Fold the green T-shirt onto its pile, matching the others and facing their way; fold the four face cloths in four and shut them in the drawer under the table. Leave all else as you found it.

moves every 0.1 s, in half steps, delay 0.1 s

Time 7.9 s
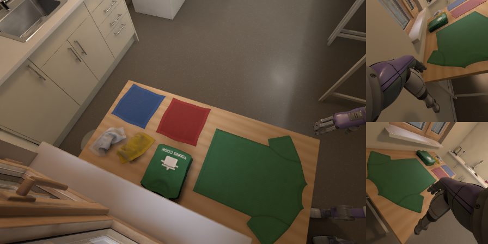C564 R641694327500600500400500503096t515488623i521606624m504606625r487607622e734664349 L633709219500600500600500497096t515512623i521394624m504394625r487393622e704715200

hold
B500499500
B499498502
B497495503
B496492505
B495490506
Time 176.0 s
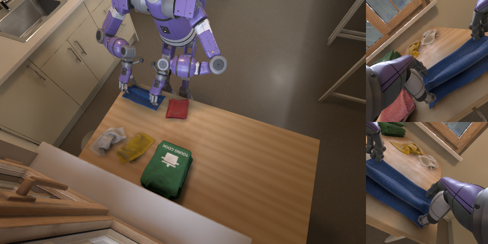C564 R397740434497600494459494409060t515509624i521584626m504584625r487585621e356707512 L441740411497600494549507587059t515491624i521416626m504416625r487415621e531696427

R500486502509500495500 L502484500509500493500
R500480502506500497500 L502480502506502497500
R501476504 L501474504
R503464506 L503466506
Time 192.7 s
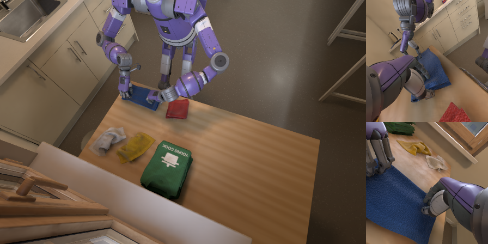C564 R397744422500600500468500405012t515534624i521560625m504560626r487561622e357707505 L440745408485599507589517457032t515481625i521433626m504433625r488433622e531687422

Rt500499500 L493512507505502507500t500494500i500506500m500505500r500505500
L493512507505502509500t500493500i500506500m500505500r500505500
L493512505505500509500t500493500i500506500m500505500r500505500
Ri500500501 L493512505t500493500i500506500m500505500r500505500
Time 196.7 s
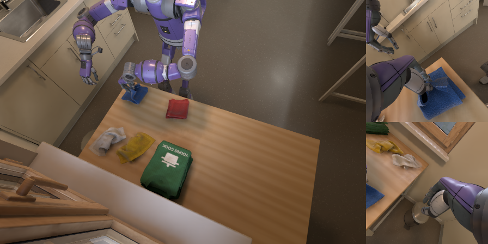C564 R351716430500600500468500405012t515533624i521560625m504560625r487561622e338680525 L401733426511599495589488456000t516466625i522450625m505451625r488453622e490679412

L481532509495500491500
L487534506495500491500
L491534505495500491500
L495522503
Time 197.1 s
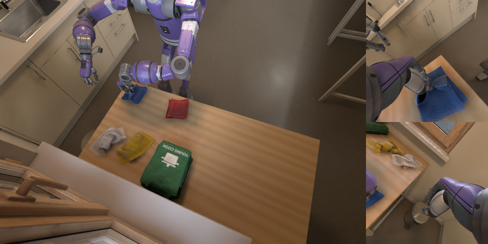C564 R351716430500600500468500405012t515533624i521560625m504560625r487561622e338680525 L398740428518598492588480457000t516466625i522451625m505451625r488453622e483681414

hold
hold
hold
L496500501t505458477i497523488m500509494r499496500
L494500503t502481492i499499499m499491499r499484502
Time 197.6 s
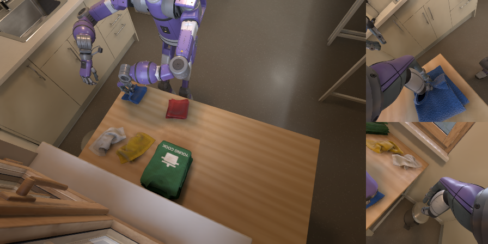C564 R351716430500600500468500405012t515533624i521560625m504560625r487561622e338680525 L398741428518598491588480457000t516466625i522451625m505451625r488453622e482681414

Lt500512500i500475502m499472501r498469501
L498500500t500526500i500469500m500469501r499472500
L500500500501500504500t500533500i499475498m500476500r502484498
L500498500503500508500t500519499i500485498r502489498
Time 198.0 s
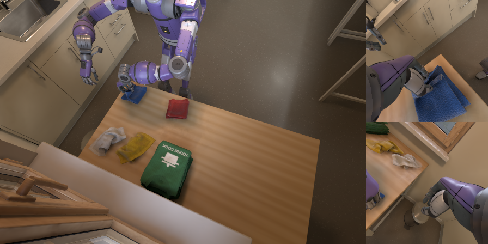C564 R351716430500600500468500405012t515533624i521560625m504560625r487561622e338680525 L397741428518598492588480457042t515481625i521424627m504422626r486423623e482682414

L500496498505500509500t500505499i500494499
L500496500505500509500t500499500i500498500
L500496502505500511500r500499500
L498494500505500511500
